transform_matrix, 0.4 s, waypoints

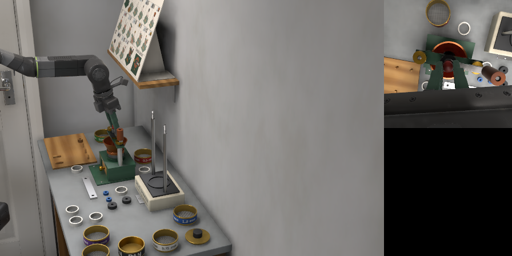R 336 -504 206, 18 -18 -97, -65 -76 2, 17. Base. Camera -1303 -1129 989, 89 18 -42, 21 -98 2
matrix: 0.736 -0.653 0.179 0.336 -0.628 -0.757 -0.180 -0.504 0.253 0.020 -0.967 0.206; gripper: 0.017
base: 0.000 0.000 0.000

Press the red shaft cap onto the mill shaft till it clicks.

matrix: 0.736 -0.652 0.180 0.336 -0.626 -0.757 -0.186 -0.504 0.258 0.025 -0.966 0.205; gripper: 0.070
